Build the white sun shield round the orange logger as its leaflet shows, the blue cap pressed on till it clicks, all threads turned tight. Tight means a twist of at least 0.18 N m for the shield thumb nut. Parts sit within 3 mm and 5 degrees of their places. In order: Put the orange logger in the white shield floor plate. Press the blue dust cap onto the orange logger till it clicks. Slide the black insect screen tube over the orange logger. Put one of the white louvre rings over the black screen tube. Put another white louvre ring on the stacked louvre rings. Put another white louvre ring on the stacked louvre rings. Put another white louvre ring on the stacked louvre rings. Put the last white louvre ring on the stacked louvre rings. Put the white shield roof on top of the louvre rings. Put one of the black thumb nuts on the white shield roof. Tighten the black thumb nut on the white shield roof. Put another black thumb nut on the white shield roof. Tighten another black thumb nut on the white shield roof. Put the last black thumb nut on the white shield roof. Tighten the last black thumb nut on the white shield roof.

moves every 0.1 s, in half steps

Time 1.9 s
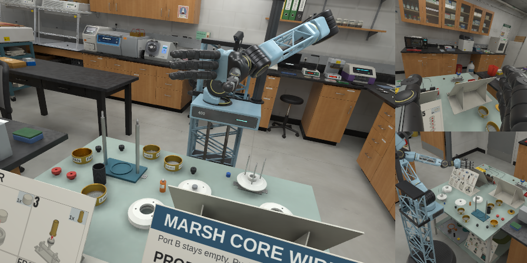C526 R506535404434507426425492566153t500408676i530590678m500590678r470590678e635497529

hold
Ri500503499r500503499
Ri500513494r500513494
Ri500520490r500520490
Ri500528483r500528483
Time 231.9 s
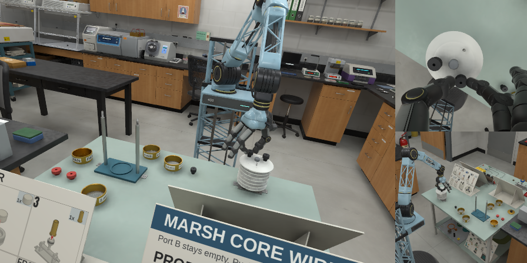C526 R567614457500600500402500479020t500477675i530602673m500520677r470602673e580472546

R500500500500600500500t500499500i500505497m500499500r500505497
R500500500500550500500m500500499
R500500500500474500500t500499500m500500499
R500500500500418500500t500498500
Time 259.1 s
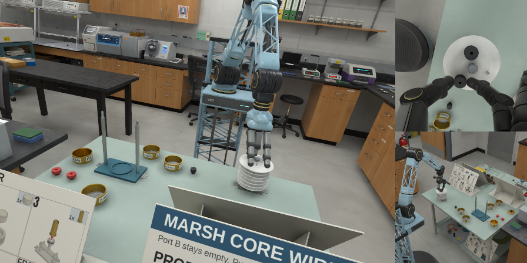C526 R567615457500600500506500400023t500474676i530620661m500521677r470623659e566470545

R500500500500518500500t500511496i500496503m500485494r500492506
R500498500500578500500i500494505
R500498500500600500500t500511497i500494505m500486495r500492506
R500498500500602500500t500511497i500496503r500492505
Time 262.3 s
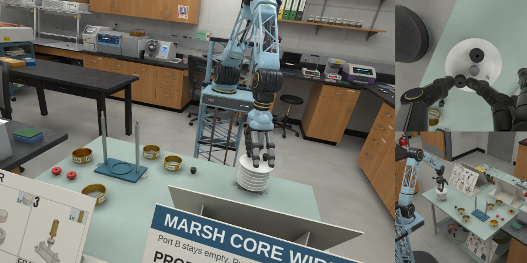C526 R567615457500600500517500401020t500476675i530612667m500519676r470613666e565470545

Rt500517494i500492505m500478491r500492505
Rt500520492i500492505m500473488r500492505
R498500499500514500500t500520492i500492505r500492505
R498500499500534500500t500520492i500492505m500473488r500492505
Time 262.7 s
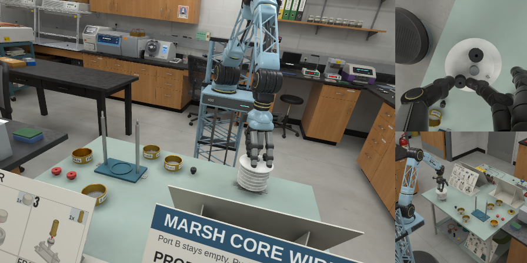C526 R567615457500600500511500401019t500476675i530602673m500518676r470603672e565470545

R498500499500548500500i500494503r500492504
R498500499500554500500
R497500501500556500500
R497500501500558500500i500497501r500497501
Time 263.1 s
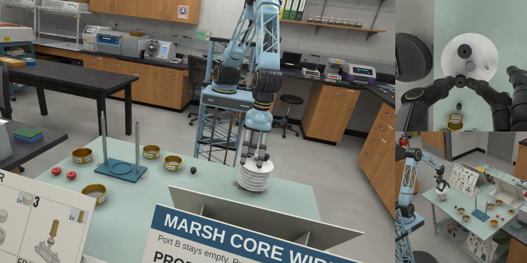C526 R567615457500600500474500403018t500477675i530597675m500518676r470596676e568470545

R500500500500556500500
R500500500500556500500
R500500500500556500500
R500502500500556500500
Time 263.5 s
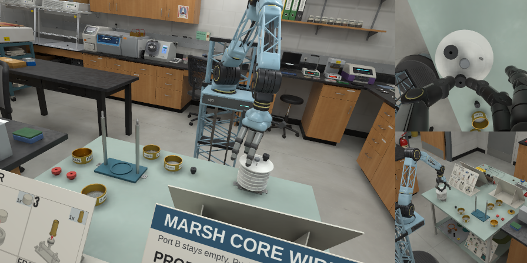C526 R567615457500600500439500421018t500477675i530595676m500518676r470594676e573471545

R500502500500548500500
R500500500500534500500
R500500500500524500500
R500502500500520500500
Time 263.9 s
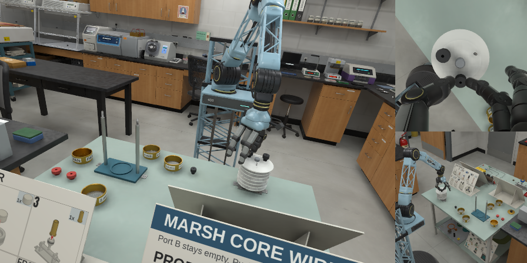C526 R567615457500600500423500436019t500477675i530595676m500519676r470594676e575471545

R500500500500500500500
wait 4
Rt500518493m500474489
Rt500509497m500487495
R499500502500500500500t500499500m500499500
Rm500501500
Rt500499500
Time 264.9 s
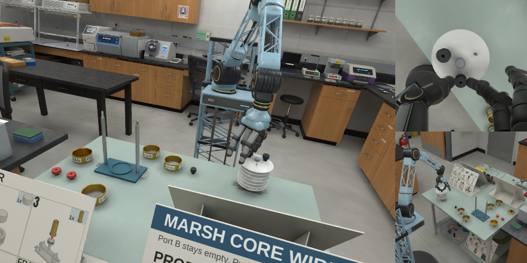C526 R567615457500600500424500435022t500475675i530595676m500521677r470594676e575471545

hold
Rt500499500m500501500
Rt500498500
hold
Rm500501499
Rt500502501i500530481m500498501r500530481
Rt500504501
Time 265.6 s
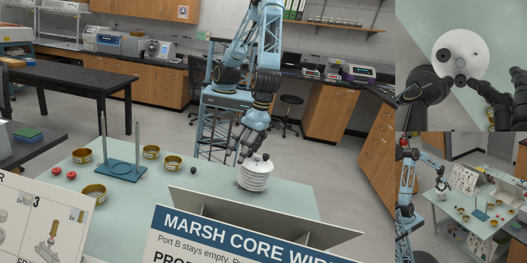C526 R567615457500600500424500435025t500474676i530611668m500522678r470610668e575471545

hold
Rt500501500m500499500
Rt500507497i500500499m500488495r500499500
Rt500515494i500496503m500476490r500493505
